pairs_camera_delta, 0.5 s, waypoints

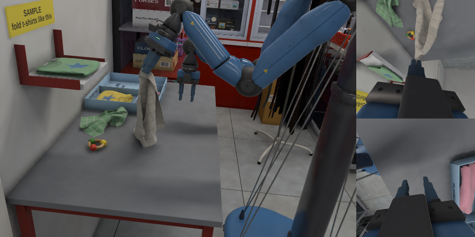R 37 -92 1398, -8 94 34, -98 -13 13, 40. L -108 -166 1053, -53 82 20, 65 55 -52, 2. Base. Camera 1443, 7 -90 -43

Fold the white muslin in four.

R: position x=+0 y=+0 z=+0 rotation rx=+0.2 ry=+0.0 rz=+0.0 | L: position x=+12 y=+88 z=-31 rotation rx=+2.5 ry=+1.8 rz=-5.7 grip=-2 | base forward=+0 left=+0 turn_left=+0.0
